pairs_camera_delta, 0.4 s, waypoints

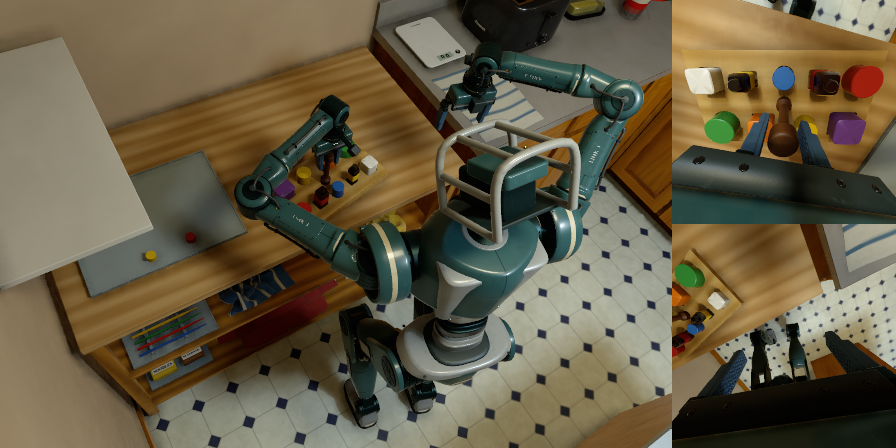R 325 -270 1388, -10 51 85, 95 -20 23, 110. L -23 -173 1483, -9 51 85, -86 39 -33, 40. Base. Camera 1299, 10 -52 -85

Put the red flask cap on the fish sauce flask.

R: position x=+0 y=-1 z=-1 rotation rx=+0.0 ry=+0.0 rz=-0.1 | L: position x=-7 y=-32 z=-67 rotation rx=+0.5 ry=-2.4 rz=-4.0 | base forward=+0 left=+0 turn_left=+0.0
